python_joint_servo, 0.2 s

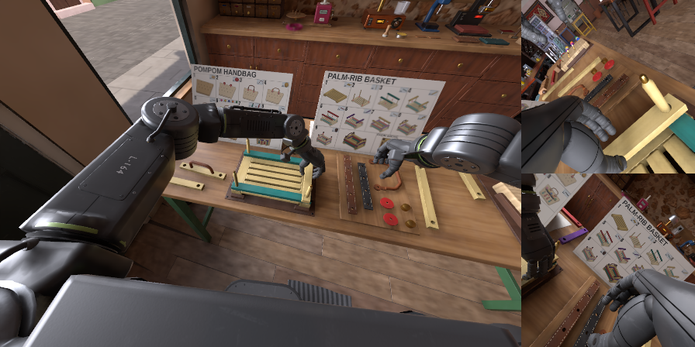R joints 128 78 -126 135 63 -68 67, 442 -280 211, 0 1 -100, 100 -8 0, 38, tips 12 14 104, 18 65 106, 3 65 105, -11 65 102, -24 67 92. L joints 88 4 -109 69 125 -43 -51, 503 -126 81, 0 0 -100, 14 99 0, 28, tips 12 -19 105, 18 -59 106, 3 -59 106, -10 -59 103, -24 -56 92. Torso joints 707. Base. Camera 128 5 568, 59 6 -80, 10 -99 0
right.servo_j([2.240, 1.356, -2.201, 2.358, 1.098, -1.188, 1.172])
right.gripper.move(0.038)
right.move_thumb(0.012, 0.014, 0.104)
right.move_index(0.018, 0.065, 0.106)
right.move_middle(0.003, 0.065, 0.105)
right.move_ring(-0.011, 0.065, 0.102)
right.move_little(-0.024, 0.067, 0.092)
left.servo_j([1.544, 0.073, -1.906, 1.199, 2.182, -0.757, -0.885])
left.gripper.move(0.028)
left.move_thumb(0.012, -0.019, 0.105)
left.move_index(0.018, -0.059, 0.106)
left.move_middle(0.003, -0.059, 0.106)
left.move_ring(-0.010, -0.059, 0.103)
left.move_little(-0.024, -0.056, 0.092)
torso.move(0.707)
base.move(0.000, 0.000, 0.000)

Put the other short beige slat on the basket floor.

right.servo_j([2.241, 1.353, -2.199, 2.358, 1.101, -1.191, 1.174])
right.move_little(-0.024, 0.066, 0.092)
left.servo_j([1.664, 0.228, -1.964, 1.388, 2.181, -0.682, -0.738])
left.gripper.move(0.039)
left.move_thumb(0.012, -0.014, 0.105)
left.move_index(0.018, -0.064, 0.106)
left.move_middle(0.003, -0.065, 0.106)
left.move_ring(-0.010, -0.065, 0.103)
left.move_little(-0.024, -0.066, 0.092)
